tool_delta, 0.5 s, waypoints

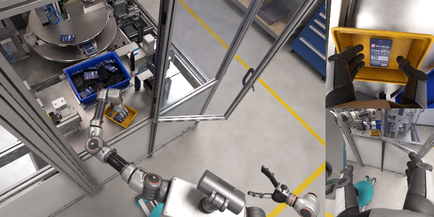R 595 1192 247, -72 37 58, 61 -7 79, 126, tips 0 -75 145, 23 74 147, 0 74 147, -23 74 147. L -174 1473 744, 4 100 -5, -86 6 51, 78, tips 0 51 145, 23 -45 147, 0 -45 146, -23 -45 147. Base. Camera 2465, 8 88 48, 100 -9 0

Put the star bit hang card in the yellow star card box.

R500500499 L496509404500500500510t500503500i500493500m500493500r500493500 B500500500
